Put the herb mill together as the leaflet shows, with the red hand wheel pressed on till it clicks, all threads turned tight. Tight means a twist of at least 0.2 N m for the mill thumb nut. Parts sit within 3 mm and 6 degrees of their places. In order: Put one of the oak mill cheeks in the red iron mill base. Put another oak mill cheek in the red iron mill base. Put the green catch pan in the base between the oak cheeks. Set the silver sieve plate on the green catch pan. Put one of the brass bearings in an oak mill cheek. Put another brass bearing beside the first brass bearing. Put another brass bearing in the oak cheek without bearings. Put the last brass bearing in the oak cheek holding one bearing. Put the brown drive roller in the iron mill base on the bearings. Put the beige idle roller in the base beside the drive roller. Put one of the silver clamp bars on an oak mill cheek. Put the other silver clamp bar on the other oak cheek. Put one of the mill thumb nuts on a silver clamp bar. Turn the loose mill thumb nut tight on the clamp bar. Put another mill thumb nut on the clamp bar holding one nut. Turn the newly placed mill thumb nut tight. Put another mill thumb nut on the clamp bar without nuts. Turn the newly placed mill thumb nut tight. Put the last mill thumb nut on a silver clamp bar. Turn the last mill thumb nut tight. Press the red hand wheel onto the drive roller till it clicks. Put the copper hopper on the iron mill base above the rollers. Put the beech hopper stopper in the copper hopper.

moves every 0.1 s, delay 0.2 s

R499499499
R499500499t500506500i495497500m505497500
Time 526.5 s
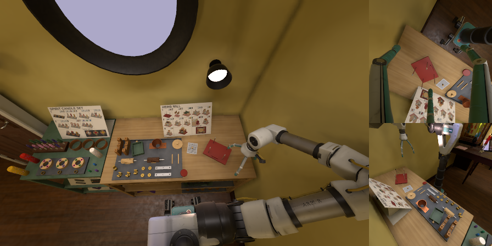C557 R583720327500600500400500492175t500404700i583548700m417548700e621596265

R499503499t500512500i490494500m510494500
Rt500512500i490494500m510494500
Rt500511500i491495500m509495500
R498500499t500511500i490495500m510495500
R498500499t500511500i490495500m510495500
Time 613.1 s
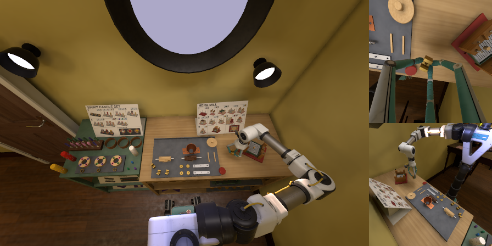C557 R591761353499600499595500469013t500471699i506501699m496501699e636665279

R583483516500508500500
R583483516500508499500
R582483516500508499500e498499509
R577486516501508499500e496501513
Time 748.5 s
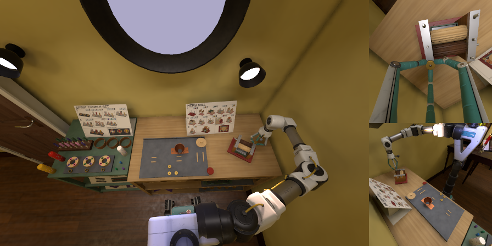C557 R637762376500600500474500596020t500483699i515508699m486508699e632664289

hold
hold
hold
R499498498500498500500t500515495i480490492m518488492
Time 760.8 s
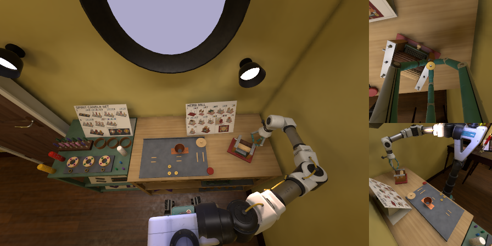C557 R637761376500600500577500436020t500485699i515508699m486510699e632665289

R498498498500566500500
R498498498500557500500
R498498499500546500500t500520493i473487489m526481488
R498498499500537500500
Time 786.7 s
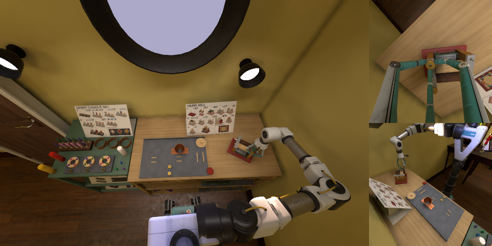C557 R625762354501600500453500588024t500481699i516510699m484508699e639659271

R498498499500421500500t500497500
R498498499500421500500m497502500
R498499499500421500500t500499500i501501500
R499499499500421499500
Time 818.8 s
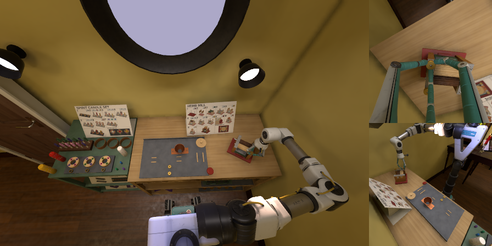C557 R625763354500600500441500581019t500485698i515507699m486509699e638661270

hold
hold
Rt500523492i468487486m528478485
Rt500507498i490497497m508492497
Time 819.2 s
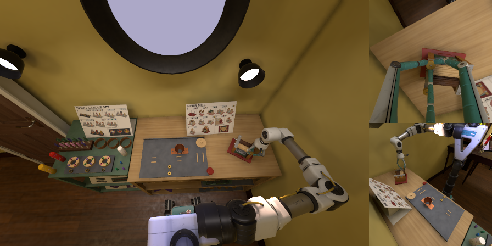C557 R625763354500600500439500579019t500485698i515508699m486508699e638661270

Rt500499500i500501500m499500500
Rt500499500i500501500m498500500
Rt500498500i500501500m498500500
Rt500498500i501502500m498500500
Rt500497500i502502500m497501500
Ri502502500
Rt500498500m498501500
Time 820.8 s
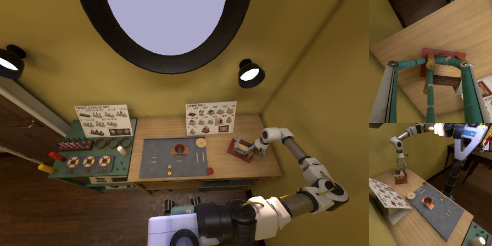C557 R625763354500600500440500580034t500477700i520512699m480512699e638661270

R475474496500496500500
R457484494500489500500
R441495493500482500500
R427505491500473500500
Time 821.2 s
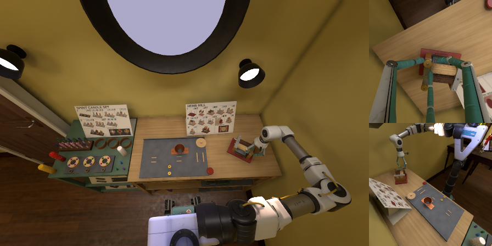C557 R620757354500600500438500578040t500474700i522513699m477513699e639660270

R420510491500467500500
R416512490500463500500
R415512490500462500500
R414512489500461500500
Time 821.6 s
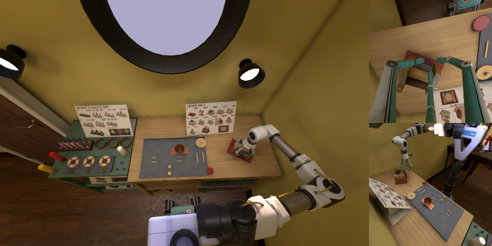C557 R599758352500600500419500558040t500474700i523513699m477513699e638663273

R414512490500461500500e480528538
R414512489500461500500e476528541
R415512490500461500500e472528544
R415513490500461500500
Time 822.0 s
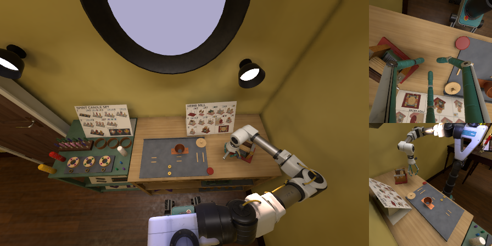C557 R574762349500600500402500521040t500474700i523513699m477513699e633671283

R415512490500461500500
R414512490500461500500
R414512490500461500500
R414512490500461500500
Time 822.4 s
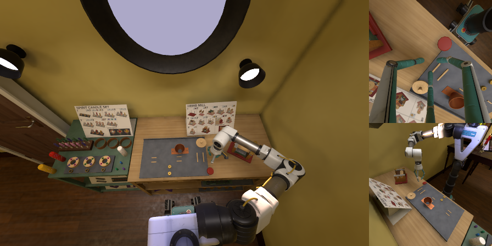C557 R548766346500600500402500479040t500474700i523513699m477513699e624680298

R415513489500461500500e443524544
R415513489500461500500e439520542
R415513489500461500500
R415512490501461500500
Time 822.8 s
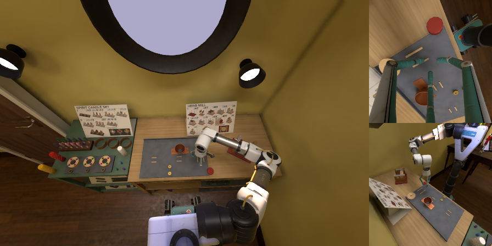C557 R525770344500600500416500446040t500474700i523513699m477513699e607690313

R416512490501462500500
R420511491501464501500
R426511491500467501500
R434510491500474501500
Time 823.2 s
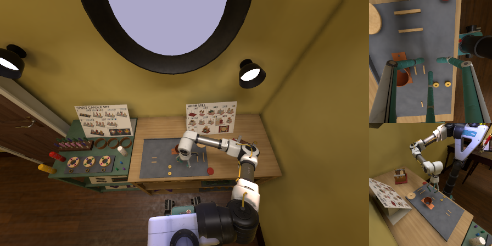C557 R497775341501600500449500414040t500474700i523513699m477513699e586696325

R442509492500480500500
R453511493501487500500
R463513495501492500500
R476516496
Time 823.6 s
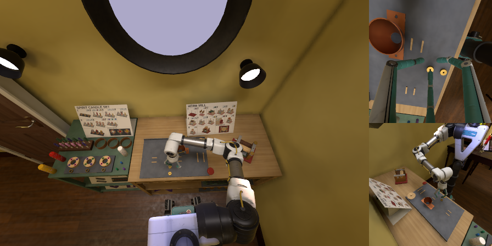C557 R479778339500600500473500404040t500474700i523513699m477513699e567699331

R487516497500498501500
R494512498
hold
hold
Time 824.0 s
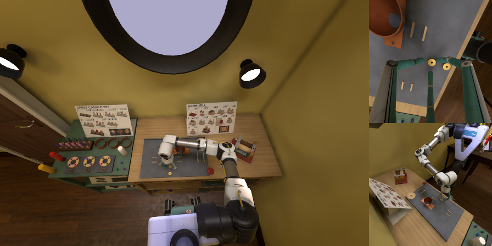C557 R470783338501600500481500402040t500474700i523513699m477513699e558701331

hold
hold
R500499499
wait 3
R500500500
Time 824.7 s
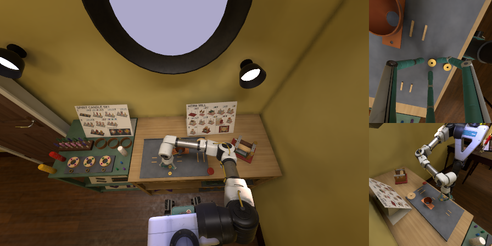C557 R470785338500600500481500402040t500474700i523513699m477513699e558702331

hold
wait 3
R499505496e501507500
R499510493
R499514493
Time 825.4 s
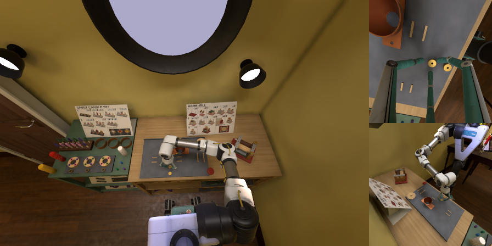C557 R470785338500600500481500402040t500474700i523513699m477513699e558702331

R499513495
hold
hold
hold
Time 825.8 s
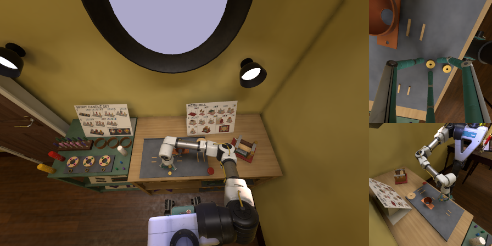C557 R470786337500600500481500402040t500474700i523513699m477513699e558703330

R499500499
hold
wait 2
Rt500503500i498499500m502499500
Rt500505500i496498500m504498500
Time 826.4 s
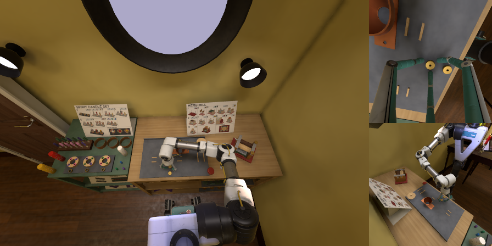C557 R470788337500600500481500402040t500474700i523513699m477513699e558704330

Rt500505500
Rt500505500i496498500m504498500
Rt500505500i496497500m504498500
Rt500505500i496497500m504498500
Rt500506500i496498500m504498500
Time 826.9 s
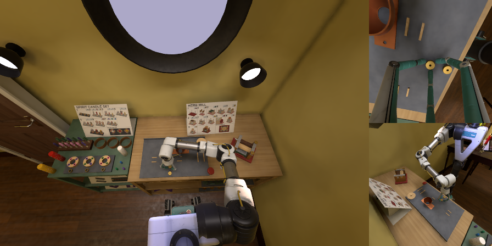C557 R470788337500600500481500402031t500479700i519511699m481511699e558704330

Rt500501500i499500500m504498500
Rt500508497i491495497m508495497
Rt500515494i481488492m518489493
hold
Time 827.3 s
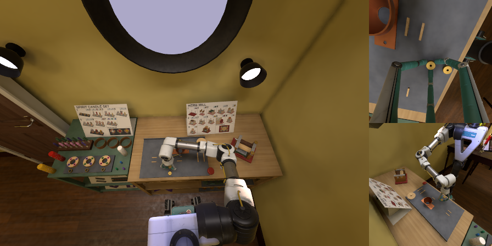C557 R470788337500600500481500402024t500483700i516510700m484510700e558704330

Rm517489493
hold
hold
R500490499
R502481500500499500500
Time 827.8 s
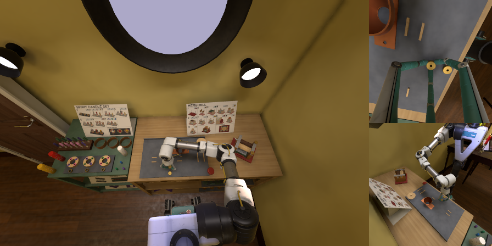C557 R470788337500600500481500402021t500485699i515509699m485509699e558704330

R511472504501496500500
R524469508500492499500
R541471515500482499500
R556476520500473499500
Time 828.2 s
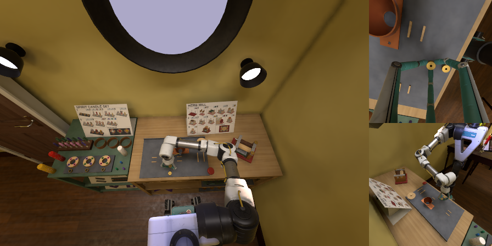C557 R471784337500600500482500402021t500485699i515509699m485509699e560702331

R566481524500464499500
R571484525500459500500
R572484525500457500500i480488492m519489492
R572484525500456499500t500516494i477487490m522487490
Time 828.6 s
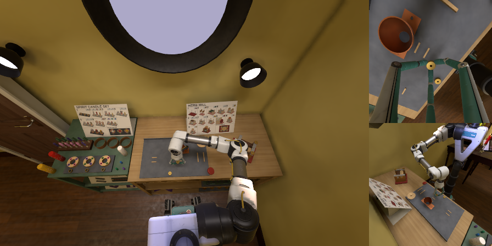C557 R489776343500600501511501401021t500485699i515509699m485509699e573694331

R571484526500455499500t500518494i475485489m524486489
R571484526500455498500t500519493i474485488m525485489
R571484526499455499500
R572484526500455499500
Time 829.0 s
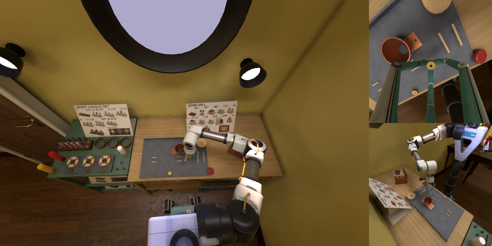C557 R510771352500600501554501416020t500485699i515509699m486510699e592685327

R572484526500455499500
R572484525500455499500
R572484525500455499500
R571485526500455499500
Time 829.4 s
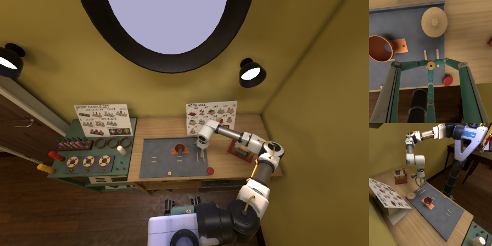C557 R533767360501600501587500450020t500485699i515509699m486510699e607677319

R571484526500455499500
R572484526500455498500e526482474
R572484526500454498500e523483476
R572484526500454498500e520483478
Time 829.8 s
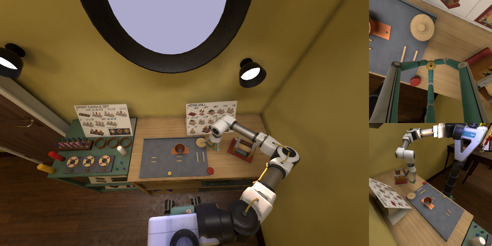C557 R554763368501600501600499495020t500485699i515509699m486510699e617671310

R571484526500454499500
R571484525500455499500
R571484525500456499500
R569484524500457498500
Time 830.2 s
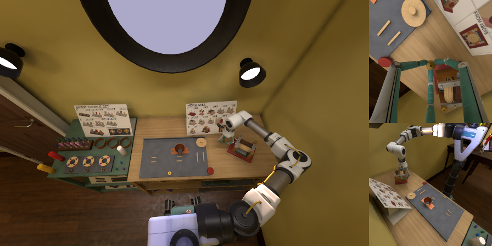C557 R577758377501600502591498542020t500485699i515509699m486510699e624666304

R564485523500463498500
R558487521500470498500
R550491517500479499500
R540496514501486499500
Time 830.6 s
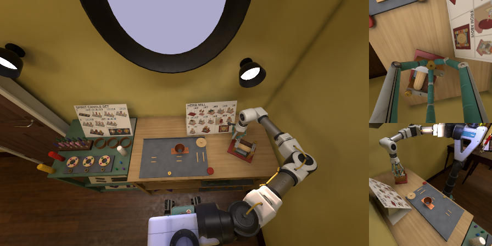C557 R598754384502600502564497576020t500485699i515509699m486510699e626663300

R527504509
R515509504t500518494i473485488m525484488
R506509501
hold
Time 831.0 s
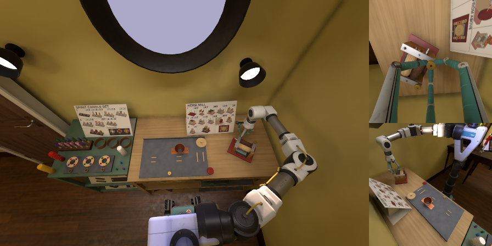C557 R610754389502600503552497585020t500485699i515509699m486510699e626663300

hold
hold
hold
hold
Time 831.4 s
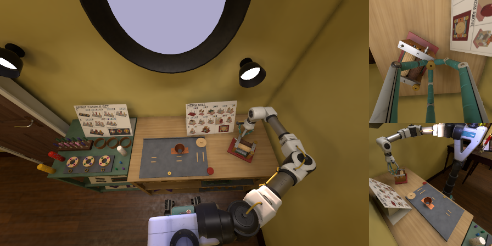C557 R611756389502600503552496586020t500485699i515509699m485509699e625664301

hold
hold
R498497498
hold
R498497498499499500500
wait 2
R498499499500500500500
hold
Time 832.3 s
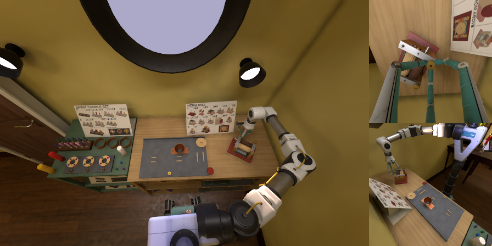C557 R611755389502600502551497586020t500485699i515509699m485509699e625664301

R499496500
R499493502500500501500
R499494503
R499500502500500502500
R499504500
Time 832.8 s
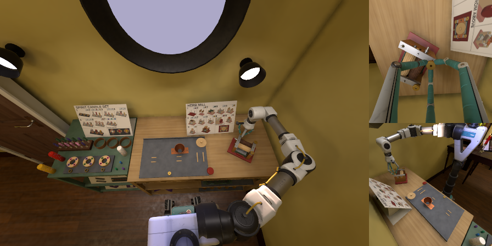C557 R611755389502600502551497586020t500485699i515509699m485509699e625664301

R499504499
hold
hold
hold
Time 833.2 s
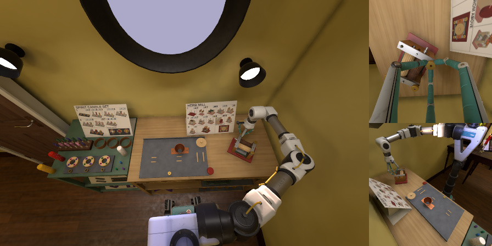C557 R611756390500600502551498586020t500485699i515509699m485509699e625665302

R499499498501499500500
R499501498501494499500
R499503498500488499500
R499503498500483499500
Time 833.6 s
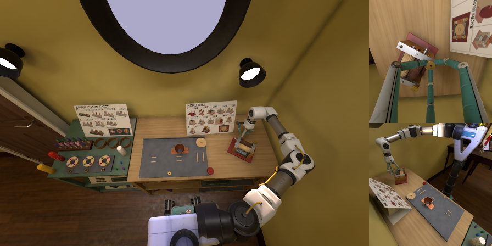C557 R611756390500600502551498586020t500485699i515509699m485509699e625665302

R499503499500481500500
R499502499500480500500
R499502499500480500500t500517494i474484488m526485488
R499502499500481500500
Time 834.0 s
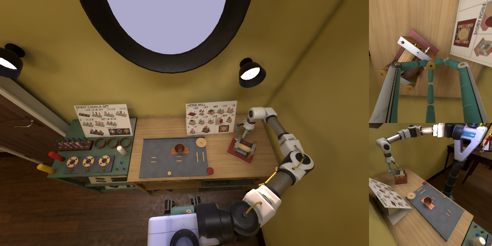C557 R611758390500600502536498593020t500485699i515509699m485509699e625665301

R499503499500484500500
R499503499500489500500
R499504498
R499504498
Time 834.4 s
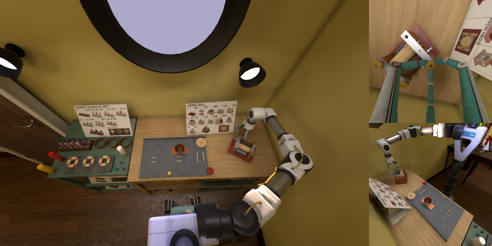C557 R611759390500600502517498599020t500485699i515508699m486509699e624666302

R498504498
hold
R498501499
R499498499
